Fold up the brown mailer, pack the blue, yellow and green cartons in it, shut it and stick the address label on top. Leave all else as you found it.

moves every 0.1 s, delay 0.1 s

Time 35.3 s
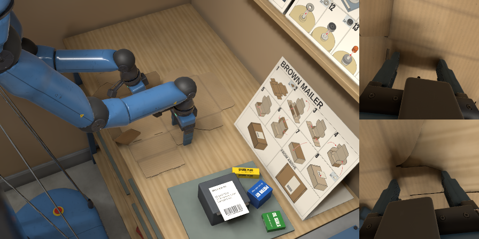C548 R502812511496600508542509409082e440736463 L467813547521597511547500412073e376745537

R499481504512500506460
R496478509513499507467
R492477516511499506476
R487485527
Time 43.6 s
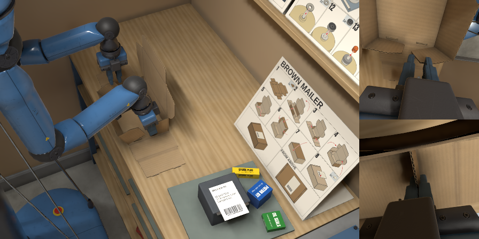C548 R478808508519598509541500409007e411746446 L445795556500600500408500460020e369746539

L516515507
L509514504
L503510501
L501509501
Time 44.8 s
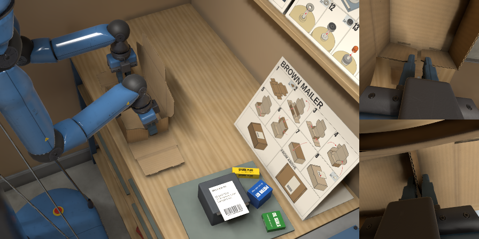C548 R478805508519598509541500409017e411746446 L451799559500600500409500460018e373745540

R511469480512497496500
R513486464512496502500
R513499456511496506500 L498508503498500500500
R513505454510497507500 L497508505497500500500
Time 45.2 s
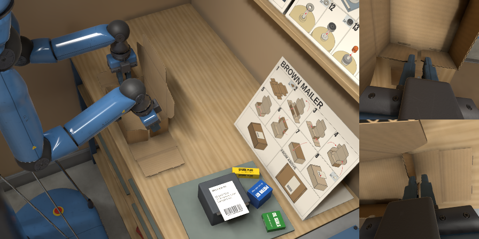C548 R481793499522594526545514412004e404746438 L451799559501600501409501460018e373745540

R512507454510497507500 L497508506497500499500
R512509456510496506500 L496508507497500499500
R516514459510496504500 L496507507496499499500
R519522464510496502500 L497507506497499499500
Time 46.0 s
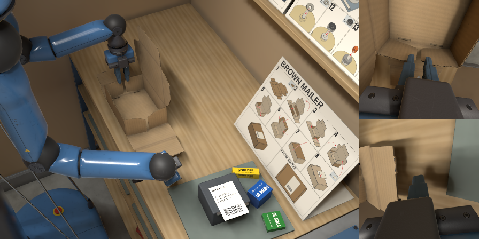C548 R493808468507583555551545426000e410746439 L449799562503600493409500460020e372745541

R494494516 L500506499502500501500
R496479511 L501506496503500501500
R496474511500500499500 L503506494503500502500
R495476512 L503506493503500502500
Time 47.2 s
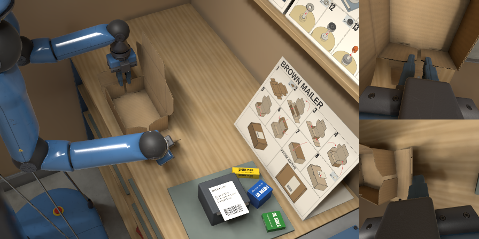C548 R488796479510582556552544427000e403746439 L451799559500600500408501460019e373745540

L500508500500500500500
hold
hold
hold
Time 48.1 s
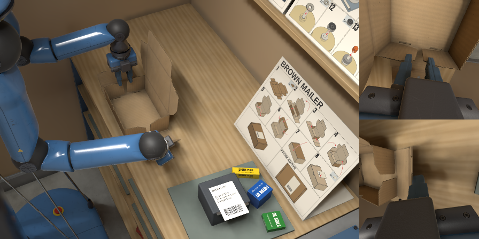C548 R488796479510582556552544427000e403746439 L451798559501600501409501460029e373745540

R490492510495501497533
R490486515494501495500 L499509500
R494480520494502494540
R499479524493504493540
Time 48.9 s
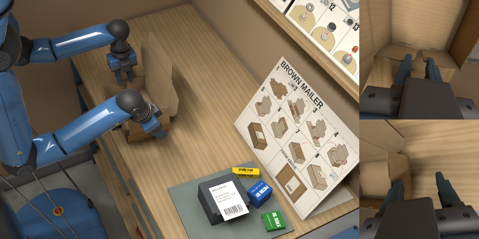C548 R483783494532589534549516414070e397746435 L451798559501600501409501460029e373745540

R491502525490508492500 L500510498
R494503516494505495500 L499511498
R498502506 L499512499
hold
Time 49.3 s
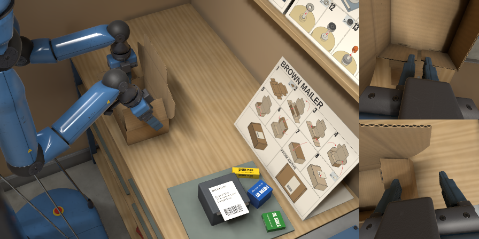C548 R480783502543588519541499409075e401746435 L451799558501600501408501460019e373745540

R501501501
hold
hold
hold
hold
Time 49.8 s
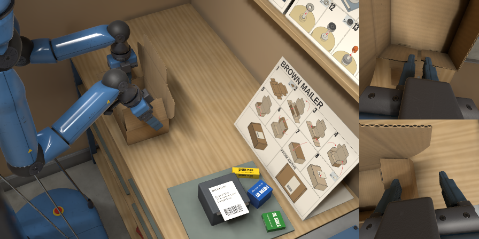C548 R480783502543588519541500409075e401746435 L451799558501600501408501460019e373745540

R497507505
R493513509500501501500
R492516510
R494518511
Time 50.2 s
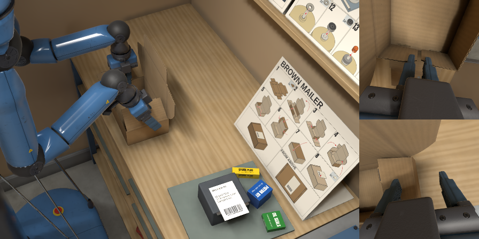C548 R478787505543588519540501408075e401746434 L451799558501600501408501460019e373745540

R494520512
R494522514499499501491
R495523512499499502500
R497523508
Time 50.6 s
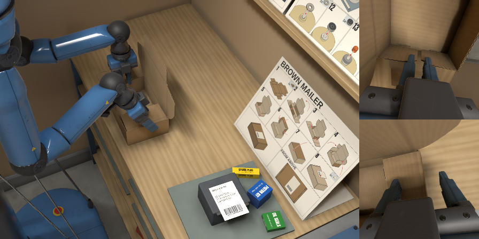C548 R476795509542589519540500408075e402746435 L451799558501600501408501460018e373745540

R499523505499500502500
R500523501498500503491
R502522498498500505491
R502520496498500506491
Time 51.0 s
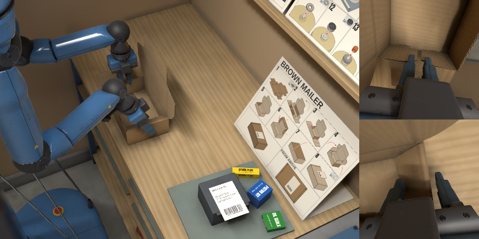C548 R475804511539590518540500409057e403746437 L451799558501600501408501460018e373745540

R502517495497500505491
R502514493497500504491
R502509493498500502491
R502504495500500501491
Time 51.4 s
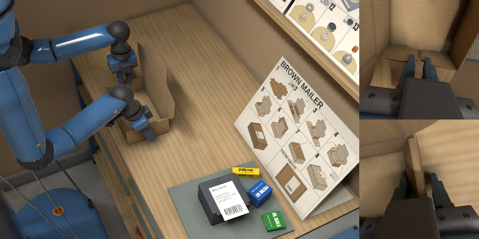C548 R475810509533593515540501408040e405746439 L451799558501600501408501460018e373745540

R503503495
R503503495499500500491
hold
R502503497498500499491
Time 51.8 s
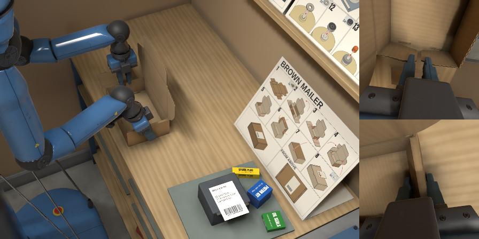C548 R476810508532593516540502409029e405746439 L451799558501600501408501460019e373745540

hold
R501504498497500499491
hold
R501504499497500500491
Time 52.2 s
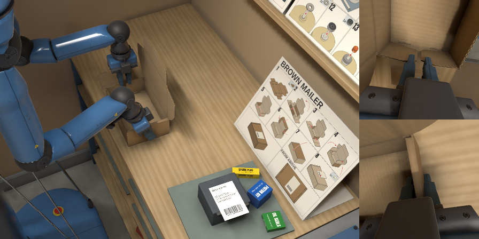C548 R476810507532593517540502409020e404746439 L451799558501600501408501460018e373745540

hold
hold
R500504500498500499524
hold
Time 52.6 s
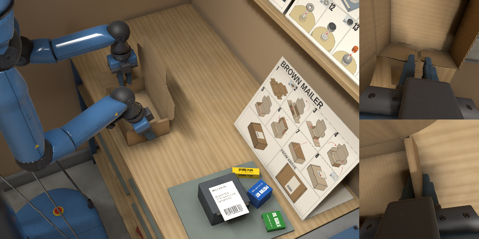C548 R476810507532593515540501408017e405746439 L451799558501600501408501460019e373745540

R500504501
hold
hold
hold
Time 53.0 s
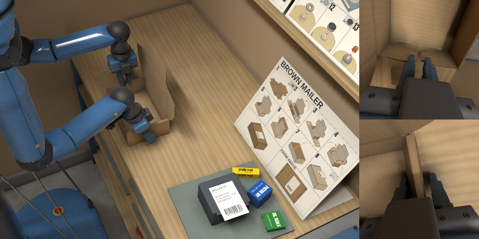C548 R476811507533593514540500408041e405746439 L451799558501600501408501460019e373745540

R501500501500500501495
R499500504498500505500
R497501506496500508491
R499501504
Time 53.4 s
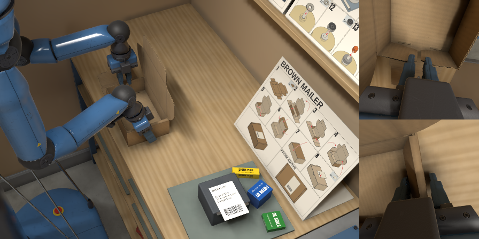C548 R475811508528595513540500408033e406746440 L451799558501600501408501460019e373745540

R501500500499499502491
R502500498
R503501498500500500491
R503501497
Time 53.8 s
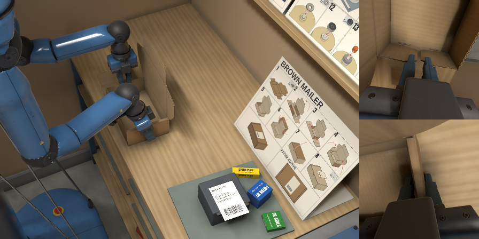C548 R475811507525596511541500409021e408746442 L451799558501600501408501460018e373745540

R502501499500500500492
R502501499
R502501500499500500493
hold
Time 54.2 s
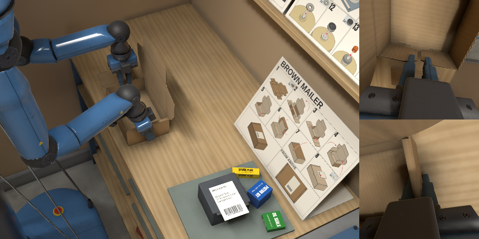C548 R476812506524596512540501408014e407746442 L451799558501600501408501460019e373745540

hold
hold
R501501502500500500494
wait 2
R502499503505500489507
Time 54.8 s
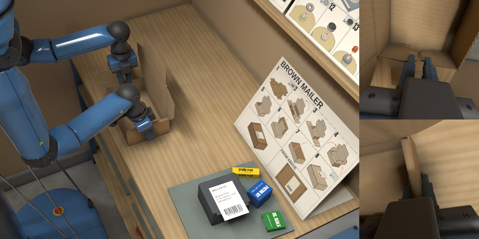C548 R476812506525596511540500408013e407746442 L451799558501600501408501460019e373745540

R504497504510500478500
R503496503511499475507 L499504500
R501498503510498479500 L499501500
R499503502507498487507 L499501500
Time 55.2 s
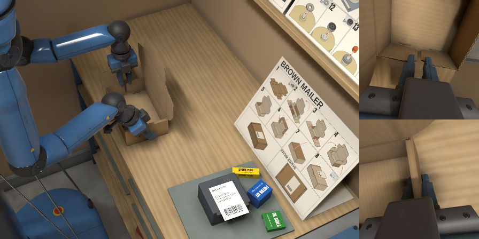C548 R477810507549585520539499408015e401746434 L451798558500600501408501460020e373745540

R499509502504498492500
hold
hold
hold
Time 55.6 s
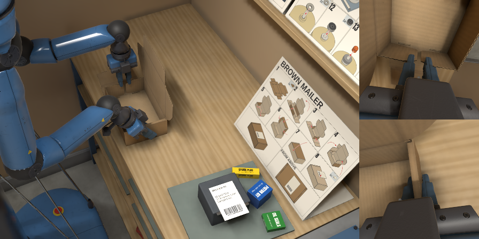C548 R478810508553582523540500408014e399746432 L451798558500600501408500460020e373745540

R500506500501500498490 L498486505498493500480
R501502500500501500500 L495473510495486499500
R502501500 L492481516492478498500
L489496520490471498500
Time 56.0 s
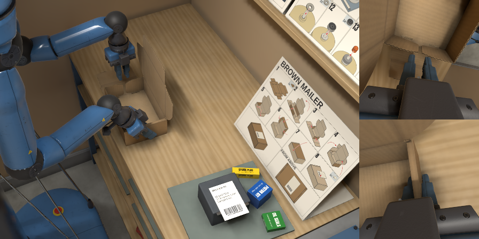C548 R477810508552582523539500408014e399746432 L449791561502600496415499447010e373745540

R500501501500501499500 L488504522489467497500
R500501500 L489504523489467497500
L489504523489468497500
L489504523489468497500
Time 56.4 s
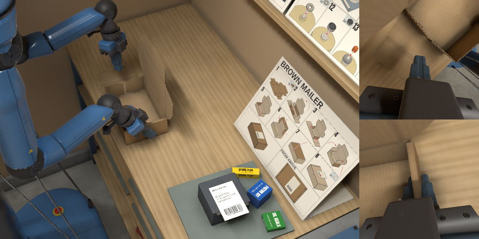C548 R478810508553582522539500408013e400746432 L444792571512598482450490414000e369746542

R501500499502500500500 L489505523489467497500
R501500499504500501500 L489504523489467497500
R500499499505500501500 L489504524489468497500
R500499499505500501500 L489505526489470497500
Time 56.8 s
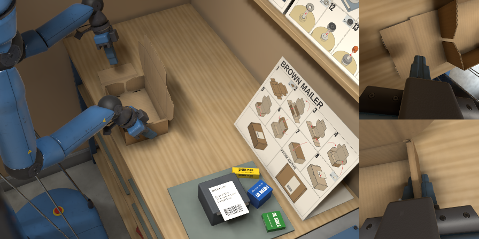C548 R478810508551582525538504408013e399746432 L439794581527593475496475403000e365746542

R501498499505500501500 L490512531490477495500
R501498500504500501500 L491522536491486493500
R500499500502500501500 L494532529493494493500
L499537516496499494500
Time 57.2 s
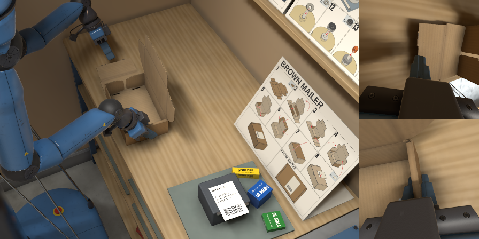C548 R478809507550581530538510408013e398746431 L435801595543586471521459411000e365746545

L504528499
L508512486
R500501499499500499500 L507493483
R499501500497500499500 L504479488
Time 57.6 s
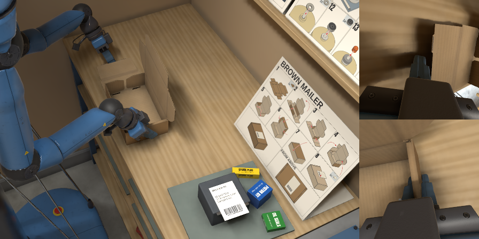C548 R478809507550581529538509408013e398746431 L438810593546583469519456412000e365745547

R499501501496500499500 L504474490500500499500
R499502502497499498500 L505476487
R499502503497499498500 L506477485500501498500
R499503502497500498500 L507479485
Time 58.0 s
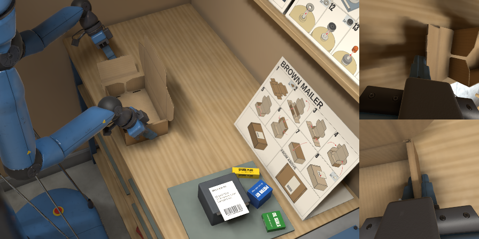C548 R478810507552582524538503408013e399746432 L439800588547583469519457412000e364746544

L505487490
R500502501
hold
hold
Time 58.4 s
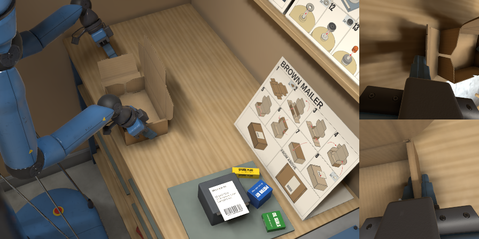C548 R478810508552583522538500408013e400746432 L441795585547583469518457412000e362746541

L505491492502499498535
L509484484505499496540
L508485481508497498540
L505489482511495500540
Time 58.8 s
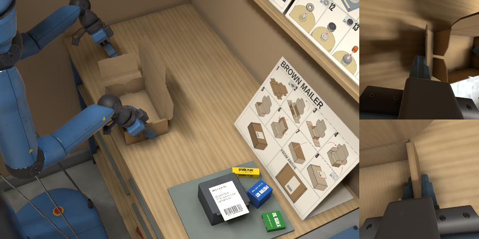C548 R478810508552583522538500408013e400746432 L443791581551582474518461410000e360746538

L504492483513494501540
L503493485513494502540
L505492487512494503540
L506492489511494503537
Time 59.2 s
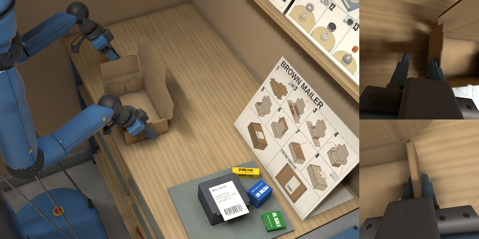C548 R478810508552582522538500408013e400746432 L445787573549587498529482406052e350746531

R500503500500500499500 L505495494507497501500
L502498498
L501499500500500500500
hold
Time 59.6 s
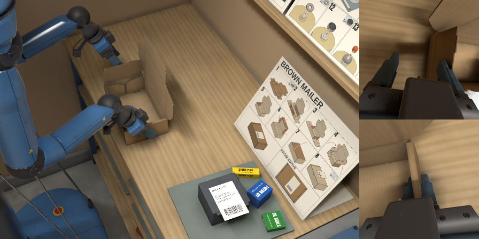C548 R478810508552583522538500408013e400746433 L446785571548587505532488406075e348746531

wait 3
L500500500
L499499499
hold
hold
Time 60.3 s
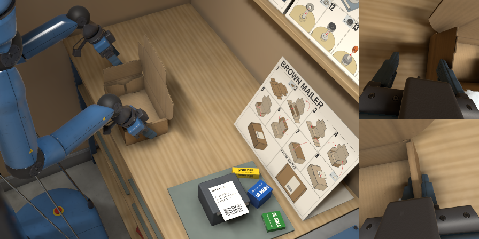C548 R478810508552583522539500408013e400746433 L446785571548588505532488406075e348746531

L507496494504497502500
L514493487507495503500
L515497482508495503500
L512506480506496502500
